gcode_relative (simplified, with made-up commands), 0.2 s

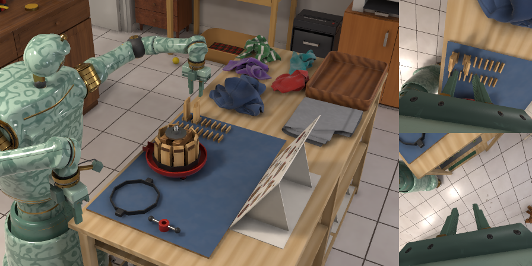R 536 -370 293, 0 1 -100, 95 -30 0, 34. L 419 560 159, -1 0 -100, 100 0 -1, 34. Base. Camera 1311 -1154 1297, -37 73 -57, 89 46 1

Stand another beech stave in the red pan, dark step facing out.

T2 G91 G1 X0.4 Y3.2 Z-11.2 A0.1 B0.0 C0.3 S33.9
